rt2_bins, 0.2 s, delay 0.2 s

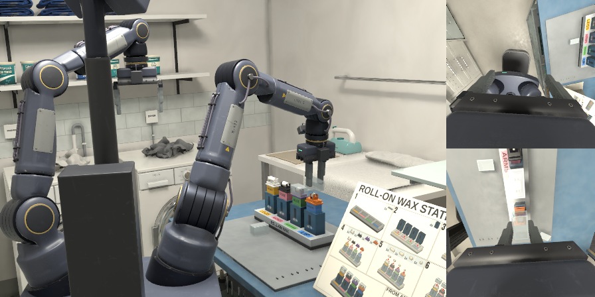R 338 -568 210, 8 3 -100, 34 -94 0, 31. L 374 -55 457, 0 0 -100, 0 -100 0, 110. Base. Camera -1096 -148 622, 98 -10 -20, -11 -99 -4

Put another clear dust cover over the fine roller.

0 128 128 128 128 128 128 193 128 128 128 128 128 128 0 128 128 128
